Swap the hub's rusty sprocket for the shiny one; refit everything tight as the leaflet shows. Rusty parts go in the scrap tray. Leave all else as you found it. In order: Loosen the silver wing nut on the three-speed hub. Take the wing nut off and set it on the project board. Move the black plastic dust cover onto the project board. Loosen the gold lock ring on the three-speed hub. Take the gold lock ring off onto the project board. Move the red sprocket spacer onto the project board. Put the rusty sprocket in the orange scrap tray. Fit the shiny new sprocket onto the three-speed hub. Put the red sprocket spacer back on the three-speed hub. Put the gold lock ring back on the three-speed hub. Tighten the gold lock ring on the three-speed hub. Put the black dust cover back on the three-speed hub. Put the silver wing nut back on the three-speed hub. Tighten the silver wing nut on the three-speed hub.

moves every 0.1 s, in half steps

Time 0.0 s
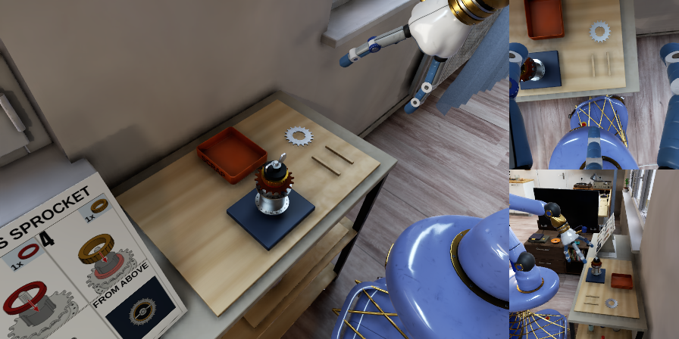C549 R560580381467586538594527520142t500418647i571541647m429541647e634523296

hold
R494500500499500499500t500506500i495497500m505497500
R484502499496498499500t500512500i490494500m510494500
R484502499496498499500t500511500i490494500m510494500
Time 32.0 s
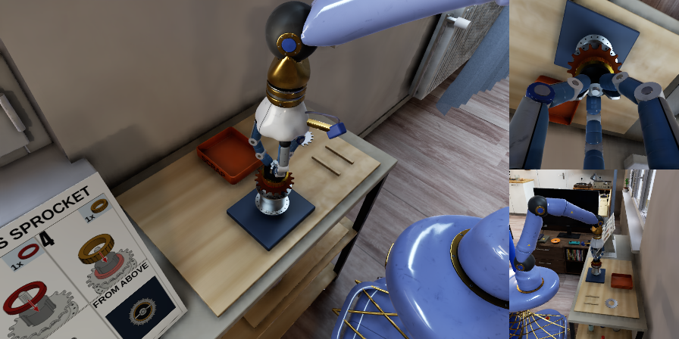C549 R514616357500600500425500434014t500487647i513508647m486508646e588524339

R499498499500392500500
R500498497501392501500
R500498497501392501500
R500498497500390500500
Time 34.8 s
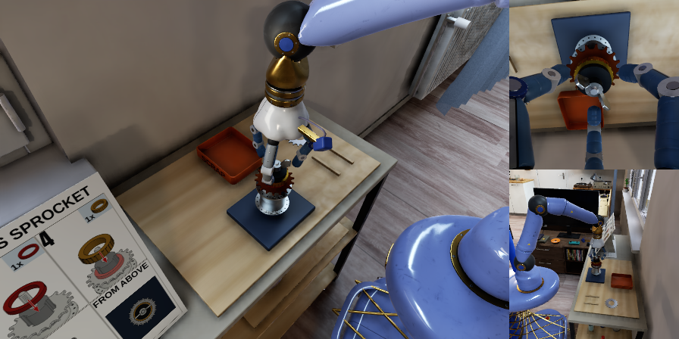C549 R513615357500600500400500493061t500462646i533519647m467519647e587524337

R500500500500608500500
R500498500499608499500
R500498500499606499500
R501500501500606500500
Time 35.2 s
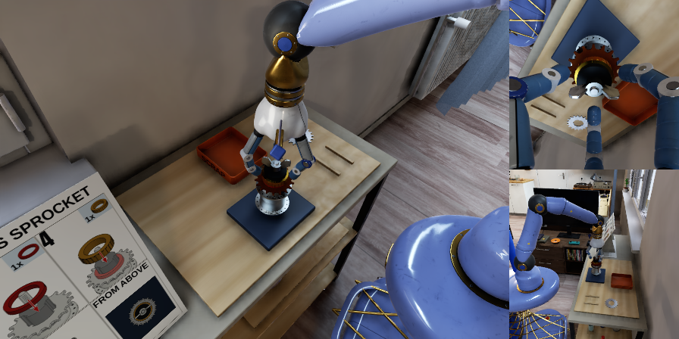C549 R513615357500600500427500568061t500462646i533519647m467519647e586523335

R501500501500608500500
R500500500499608499500
R500500500499606499500
R500500500500606500500
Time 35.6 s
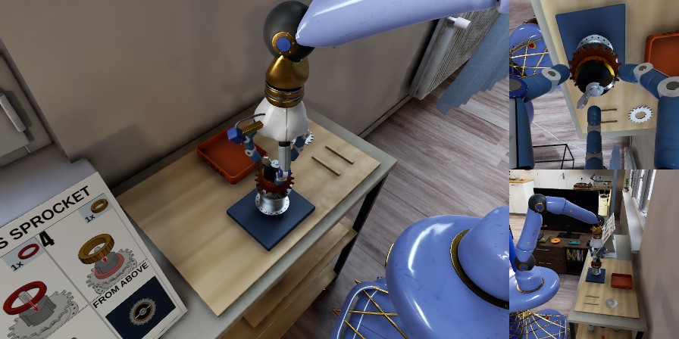C549 R514615357500600500499500600061t500462646i533519647m467519647e585523332

R500498500500606500500
R500498500500608500500
R500500500500608500500e501500499
R500500500499606499500
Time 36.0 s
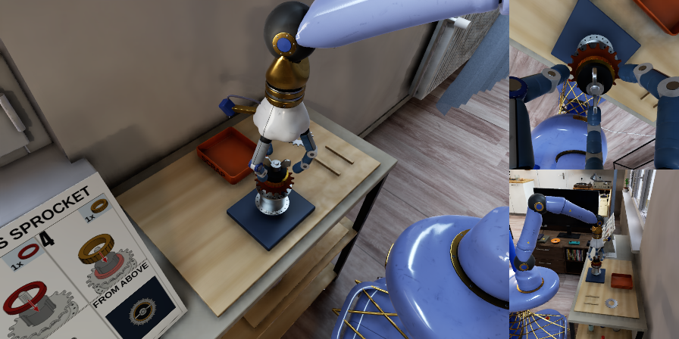C549 R514615357500600500572500569061t500462646i533519647m467519647e585523331

R501500501499600499500
R501500499500562500500
R500500500500522500500
hold
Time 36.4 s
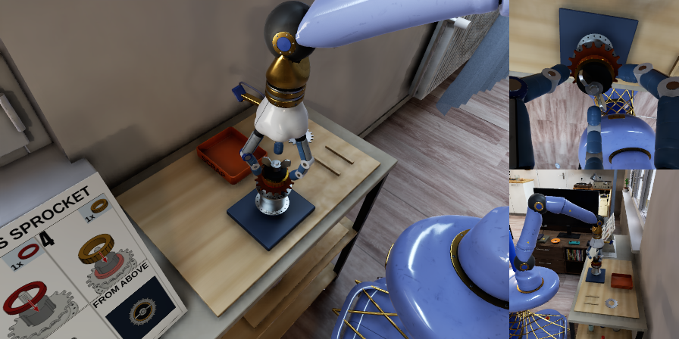C549 R514615357500600500593500537061t500462646i533519647m467519647e584523330

R500500500
Rt500503500i498499500m503498500
R500498500500496500500t500505500i496497500m505497500
R500500500i496497500m505497500
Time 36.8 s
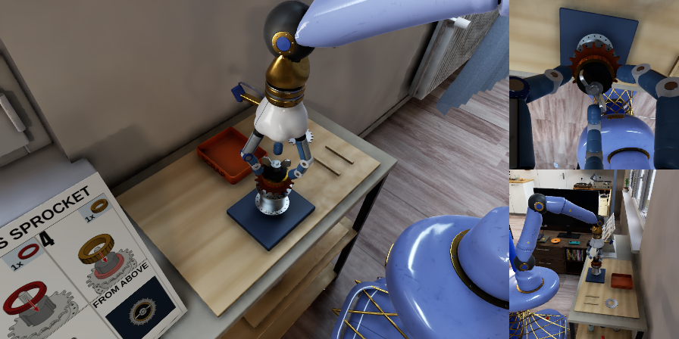C549 R513615357500600500592500539054t500465646i531518647m470517647e584523330

R500500500500496500500t500505500i496498500m505497500
R500500500500494500500t500505500i496498500m505497500
Rt500505500i496498500m505497500
R501500501500496500500t500505500i496498500m505497500
